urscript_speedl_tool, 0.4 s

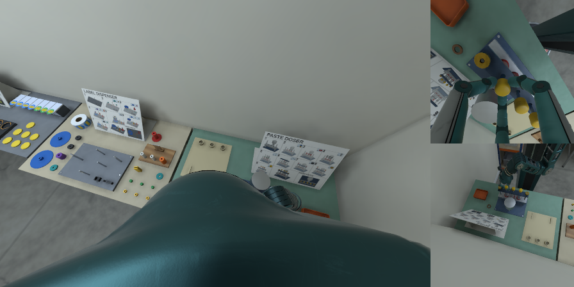R 260 683 71, 1 100 0, -100 1 -8, 24, tips 0 -20 152, 18 10 151, -17 10 152. Base. Camera 902, 0 87 49, 100 0 0

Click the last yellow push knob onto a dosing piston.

speedl(in_tool([0.004, -0.002, -0.074, 0.00, 0.00, 0.04]), a=5)
rq_move(202)
set_thumb([0.000, -0.012, 0.001])
set_index([0.010, 0.008, 0.001])
set_middle([-0.011, 0.008, 0.002])
set_base([0.000, 0.000, 0.000])
